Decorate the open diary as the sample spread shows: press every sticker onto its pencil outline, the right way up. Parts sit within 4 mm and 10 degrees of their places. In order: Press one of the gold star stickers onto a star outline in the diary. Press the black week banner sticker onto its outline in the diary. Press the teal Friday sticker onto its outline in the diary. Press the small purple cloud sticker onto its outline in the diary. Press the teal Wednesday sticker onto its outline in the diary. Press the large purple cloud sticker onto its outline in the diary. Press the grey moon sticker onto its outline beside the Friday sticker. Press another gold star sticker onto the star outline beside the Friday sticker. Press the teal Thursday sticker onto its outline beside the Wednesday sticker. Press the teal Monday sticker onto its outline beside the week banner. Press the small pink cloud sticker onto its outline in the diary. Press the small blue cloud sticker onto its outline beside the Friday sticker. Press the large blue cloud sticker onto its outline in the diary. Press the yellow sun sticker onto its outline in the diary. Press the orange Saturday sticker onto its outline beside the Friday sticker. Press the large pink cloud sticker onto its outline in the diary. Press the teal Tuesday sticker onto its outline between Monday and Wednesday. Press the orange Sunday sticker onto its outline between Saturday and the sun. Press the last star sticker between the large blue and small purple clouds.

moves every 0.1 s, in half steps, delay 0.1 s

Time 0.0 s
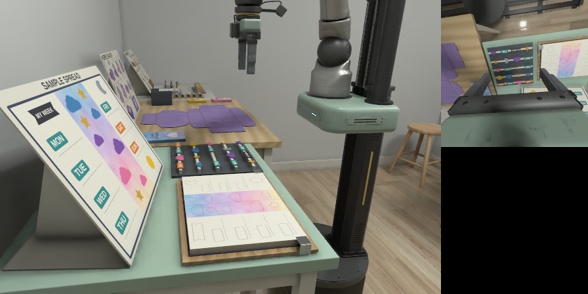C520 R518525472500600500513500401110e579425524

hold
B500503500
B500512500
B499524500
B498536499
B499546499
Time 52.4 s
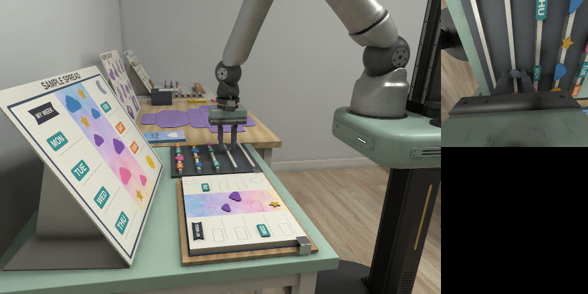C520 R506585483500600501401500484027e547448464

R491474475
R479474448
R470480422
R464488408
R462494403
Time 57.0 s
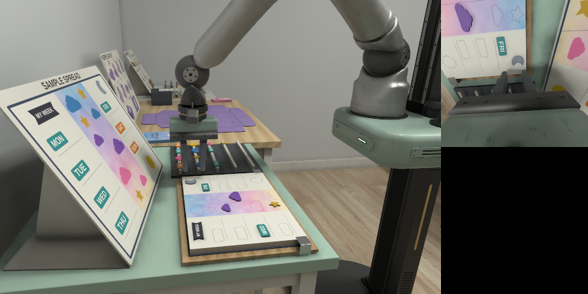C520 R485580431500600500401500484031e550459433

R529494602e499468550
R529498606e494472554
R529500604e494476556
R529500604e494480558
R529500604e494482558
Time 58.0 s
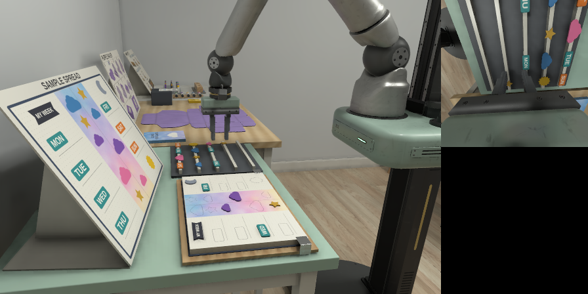C520 R501579489500600499401500484031e548447464

R513518546e489508531
R505518525e490510517
R503512510e493506507
Re498502502
hold
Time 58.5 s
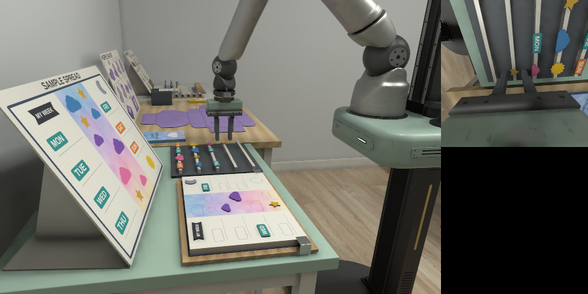C520 R503583498500600499401500483031e545448472

hold
R498510500
R498518500502502500500
R498516500
R500508498500500500500
hold
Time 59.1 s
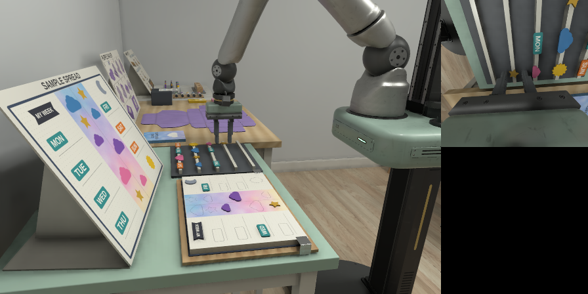C520 R503586497500600500401500484031e544450472

hold
R500500500500500500486
R500500500
hold
hold
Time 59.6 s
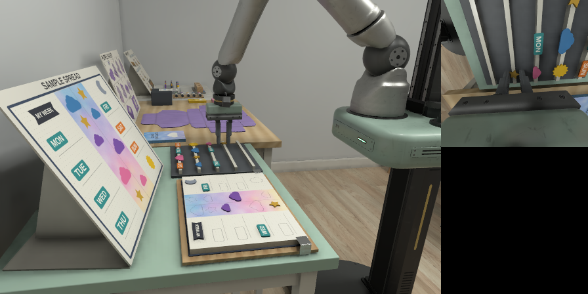C520 R503586497500600500401500484020e544450472

R500498500
R500490500
R498480496
R495474471
R490472445
R484480422
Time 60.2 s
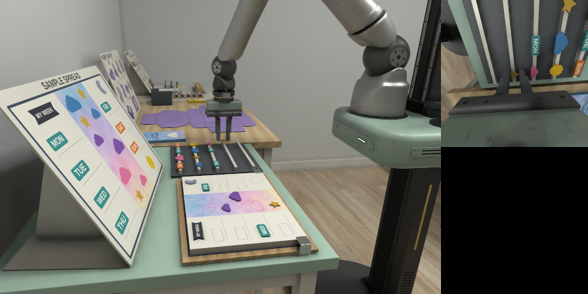C520 R503582495500600500401500484020e546448470

R482490406
R480496399
R480498399
R478500399
R481500397
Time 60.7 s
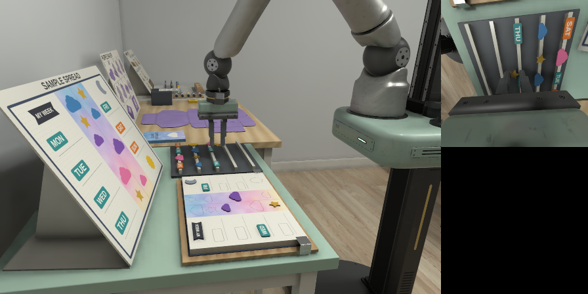C520 R498579470500600500401500484020e550448453

R481500397
R481502397
R481500397
R480500399
R478500399
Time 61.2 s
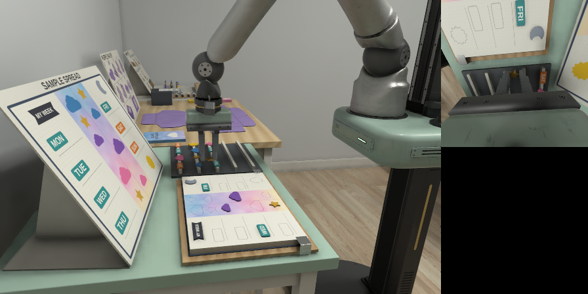C520 R493579441500600501401500484020e553453437

R478500399
R480500399
R480502401
R483512414
R487522430
